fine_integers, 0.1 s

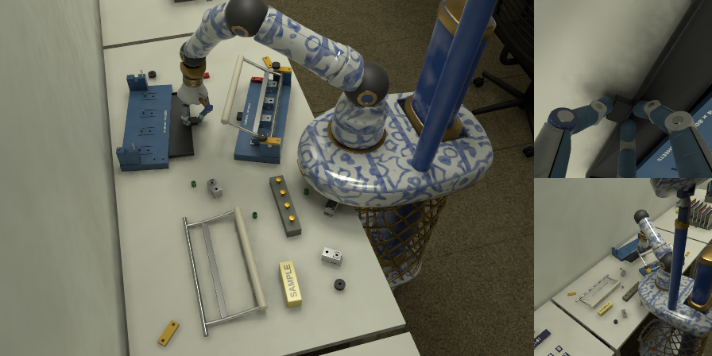R 480 -308 27, 13 -1 -99, 98 -13 13, 22, tips 0 -20 150, 14 13 149, -12 14 149. Base. Camera 532 857 1158, -15 -60 -78, -97 25 0
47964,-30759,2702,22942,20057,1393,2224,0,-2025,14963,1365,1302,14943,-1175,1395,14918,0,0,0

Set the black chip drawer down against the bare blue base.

49813,-30674,2732,23225,19691,1362,713,0,576,13667,1673,-104,14763,-1496,-220,14689,-1,-15,-2
